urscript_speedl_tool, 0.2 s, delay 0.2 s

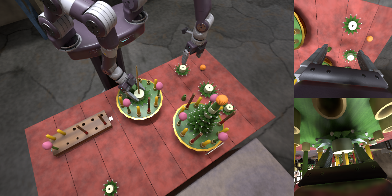R -46 756 423, 66 68 -32, 44 0 90, 68. L 247 658 597, 0 100 0, 86 0 50, 94. Base. Camera 1662, 0 89 47, 100 0 0

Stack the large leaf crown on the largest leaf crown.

speedl(in_tool([-0.006, -0.003, -0.030, 0.00, 0.00, 0.00]), a=5) # right
rq_move(50) # right
speedl(in_tool([-0.016, 0.009, -0.013, 0.02, -0.03, -0.04]), a=5) # left
rq_move(0) # left
set_base([0.000, 0.000, 0.00])
